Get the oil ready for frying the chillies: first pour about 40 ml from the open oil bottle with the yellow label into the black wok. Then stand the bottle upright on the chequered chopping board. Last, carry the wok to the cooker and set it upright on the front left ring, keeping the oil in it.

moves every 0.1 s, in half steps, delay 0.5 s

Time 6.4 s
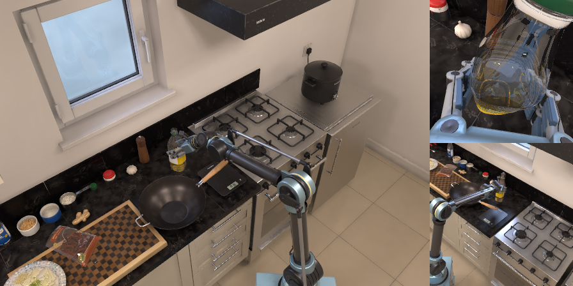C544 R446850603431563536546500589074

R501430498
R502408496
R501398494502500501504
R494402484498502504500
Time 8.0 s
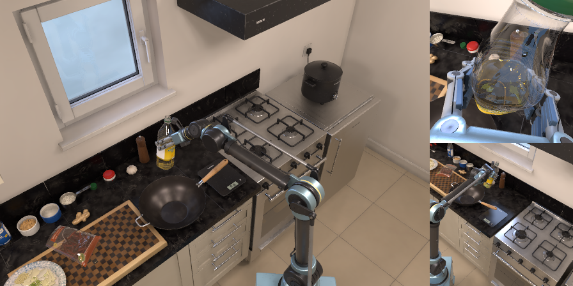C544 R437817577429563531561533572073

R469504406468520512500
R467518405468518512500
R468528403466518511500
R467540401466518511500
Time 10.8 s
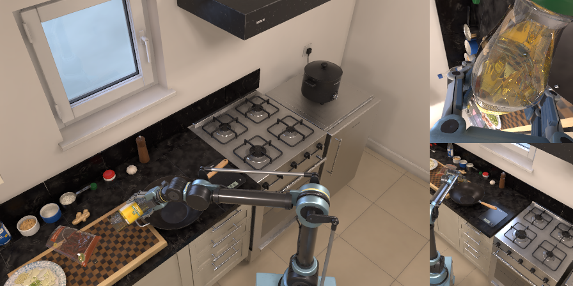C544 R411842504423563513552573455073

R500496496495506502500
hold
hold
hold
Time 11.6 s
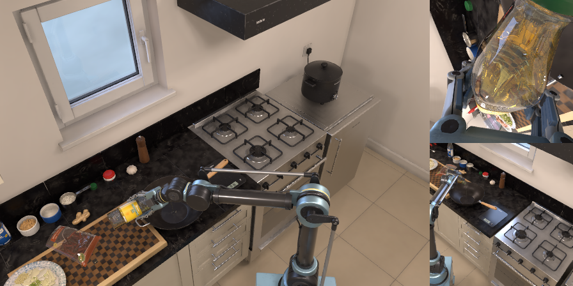C544 R411842504423563514545568441072

hold
hold
hold
hold
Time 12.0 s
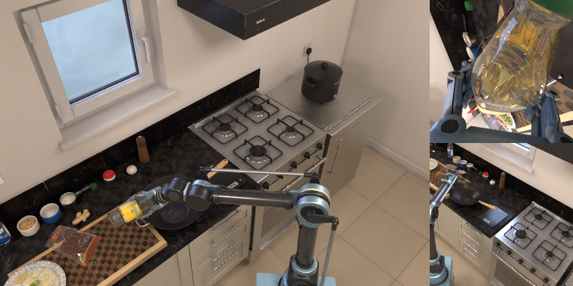C544 R411842504423563514545568441072

hold
hold
hold
hold
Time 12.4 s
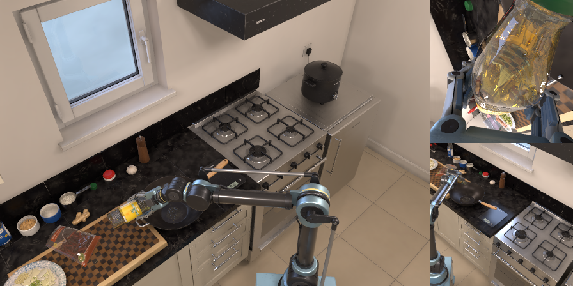C544 R411842504423563514545568441072

hold
hold
hold
hold
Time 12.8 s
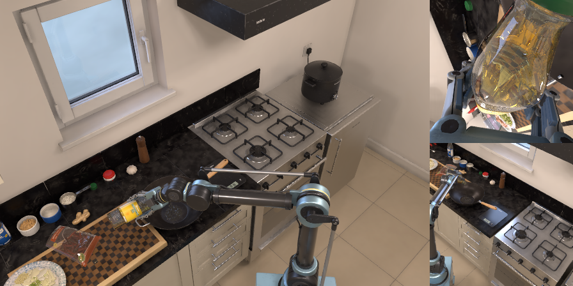C544 R411842504423563514545568441072

hold
hold
hold
hold
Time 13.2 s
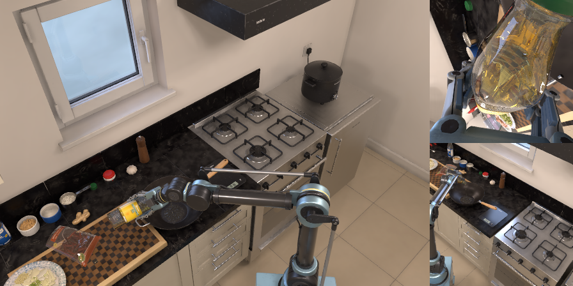C544 R411842504423563514545568441072

hold
hold
hold
hold
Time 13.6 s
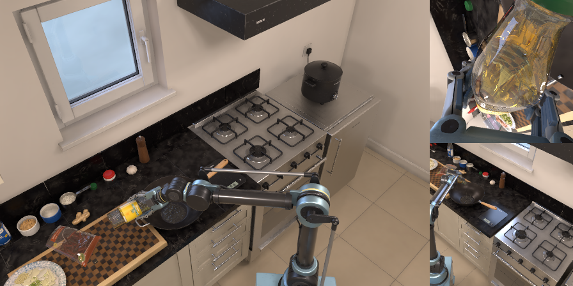C544 R411842504423563514545568441072

hold
hold
hold
hold
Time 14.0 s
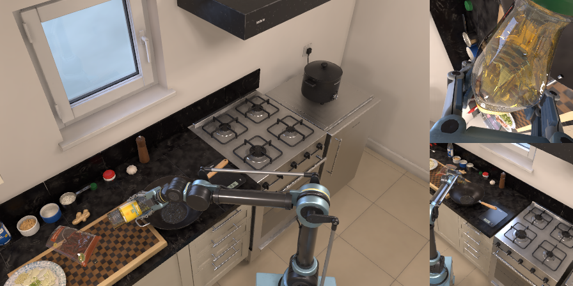C544 R411842504423563514545568441072

hold
hold
hold
hold
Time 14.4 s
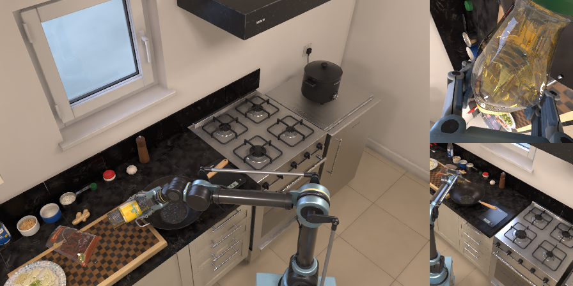C544 R411842504423563514545568441072

hold
hold
R502494496512490499500
R502494496524480496500
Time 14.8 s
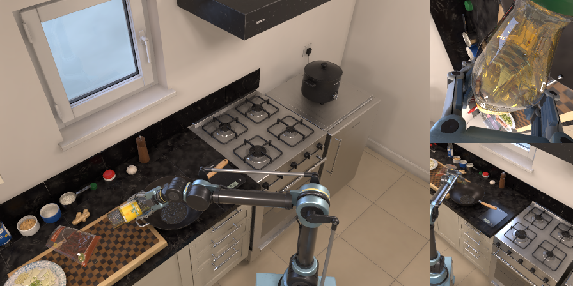C544 R411842504423563514545568441072

R502492496531474495500
R499492497530476496500
R499490497523482498500
R500488496514486498500
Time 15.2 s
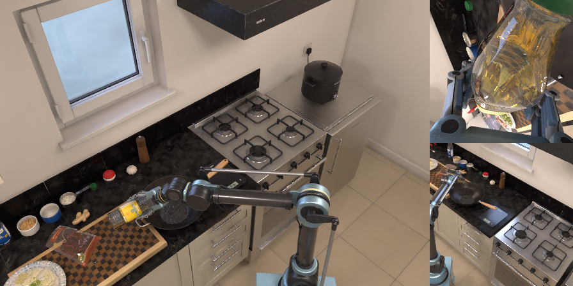C544 R411842504423563514545568442072

R500484496516486499500
R502482496522482499500
R501480494528478497500
R498478490528474497500
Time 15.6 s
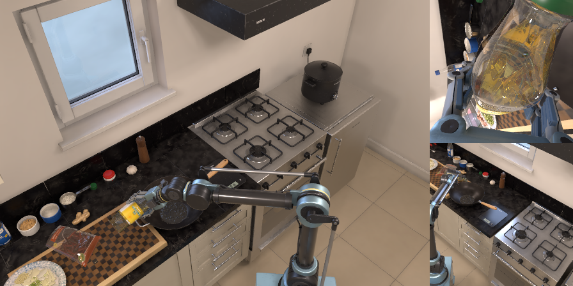C544 R411841505423563514556576466072

R492474483529474496500
R489474477528476497500
R486474469528476497500
R484474468528474497500
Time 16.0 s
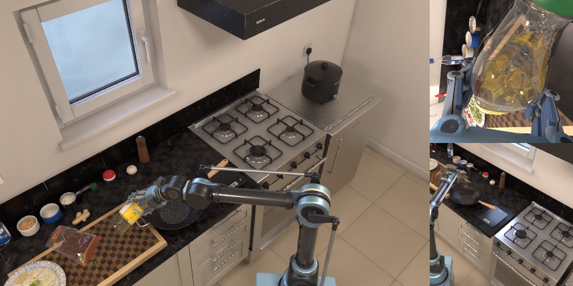C544 R411838504423563514562578488072

R483472466529474496500
R483472466529474496500
R483474466529474498500
R484478468529474498500
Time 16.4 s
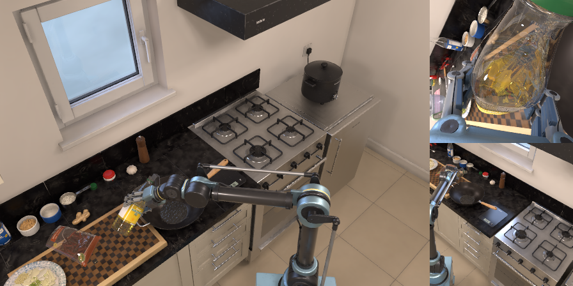C544 R410835501423563513564576512072

R484486468528474497500
R484494468529474496500
R484500468529474496500
R484502468528474497500
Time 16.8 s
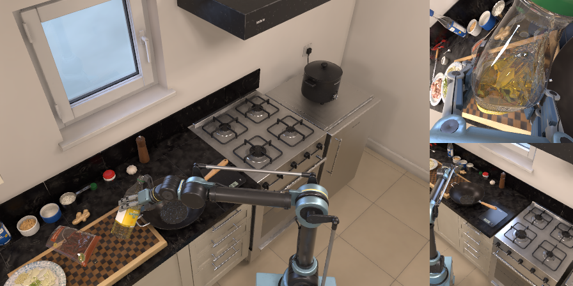C544 R406829495423563513561566544072

R485504471528472497500
R486504469529472496500
R486504469529474496500
R486504469529474496500
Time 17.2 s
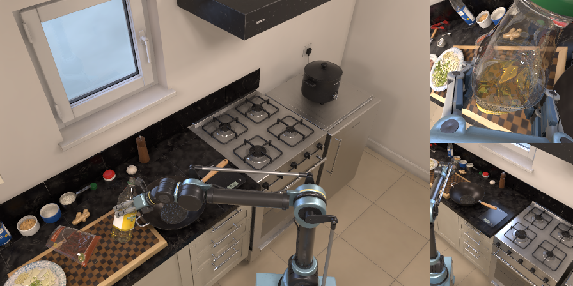C544 R403828489423562512554554565072

R487506472529474496500
R488510473529474496500
R491518476529474496500
R493526481527474495500
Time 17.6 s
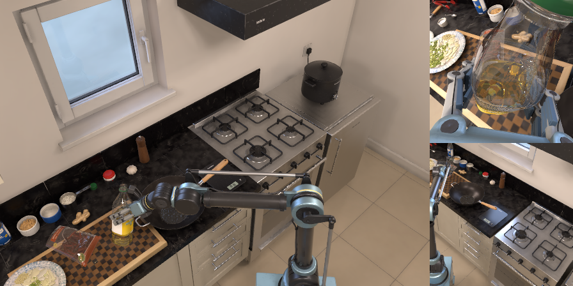C544 R399830483423562510539534585072

R496528489521480497500
R497528492516486499500
R501522494510492498500
R500520496
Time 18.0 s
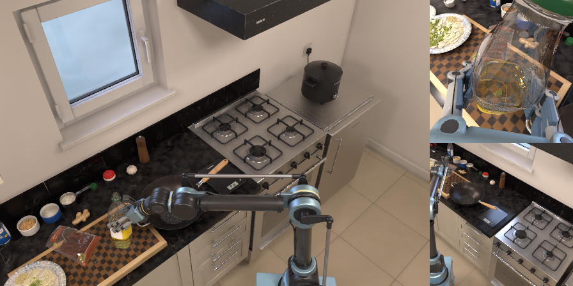C544 R397832479423563509525516595072

R502512496
R502508496
hold
hold
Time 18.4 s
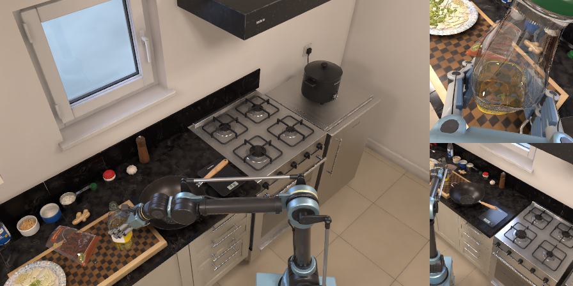C544 R396839477423563508512501599072

hold
hold
hold
hold
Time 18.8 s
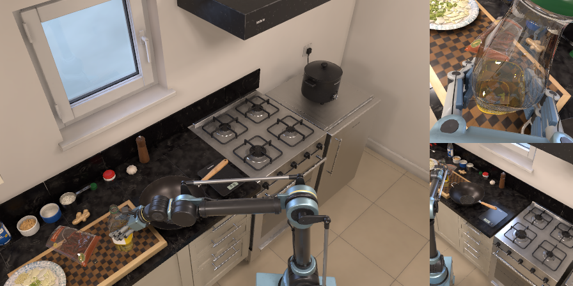C544 R396841477423563508512501599072

hold
hold
hold
hold
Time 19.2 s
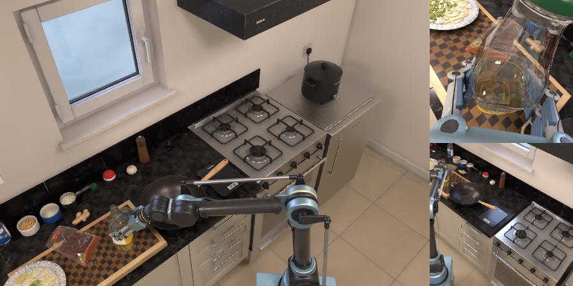C544 R396841477423563508512501599072

hold
hold
hold
hold
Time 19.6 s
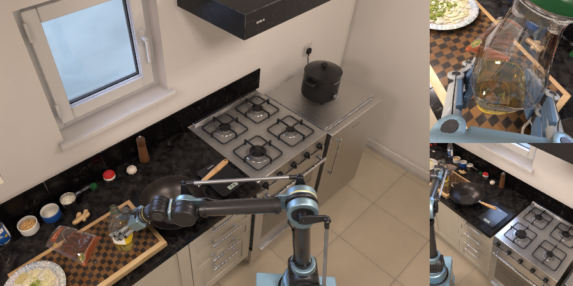C544 R396841477423563508512501599072

hold
hold
hold
R501500498501500498520
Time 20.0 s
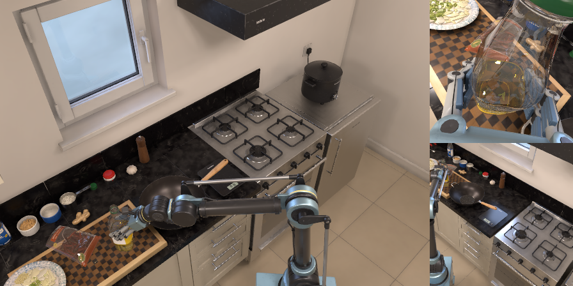C544 R396841477423563508512501599072

R509492495
R520482494500500500540
R539468492500500500534
R553458491
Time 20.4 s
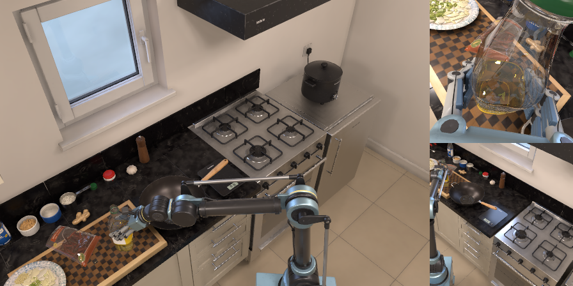C544 R396841477423563508512501599072

R566446491
R571440493498502499500
R576444507493510497500
R576452522485518493500
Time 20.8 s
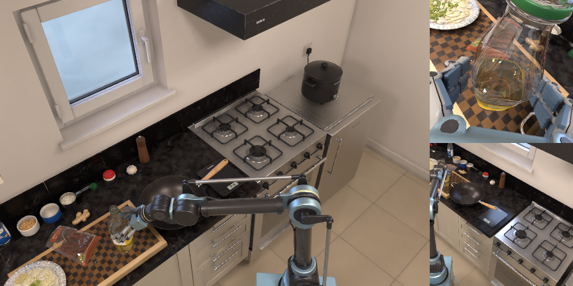C544 R399839477423563508511501599113

R574464545475528488500
R571474561467536485500
R570484577462544482500
R572490582460550482500
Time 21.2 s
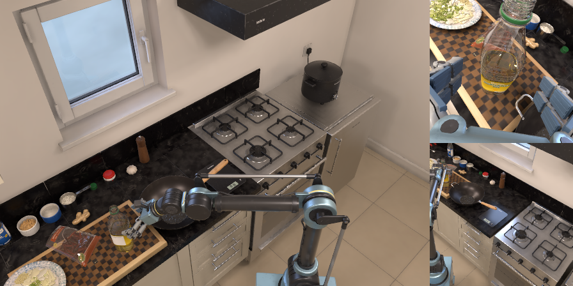C544 R414827476424564509514503599120

R571496586460554482500
R571500586462556482500
R570506587461556484500
R570508587463558485461
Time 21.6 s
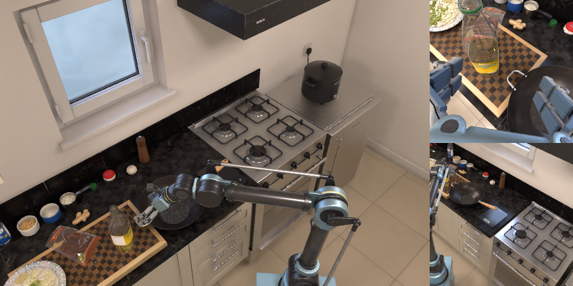C544 R429821489433573511538521590120

R568512587466558488500
R569516585468560492460
R571520586469560496500
R570524587470562497500
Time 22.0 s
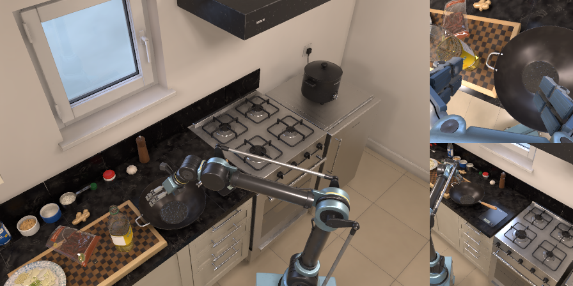C544 R444821506447584512570536561120

R570528587472562498460
R569532585471562495466
R568534582468560492500
R566536581466558488500
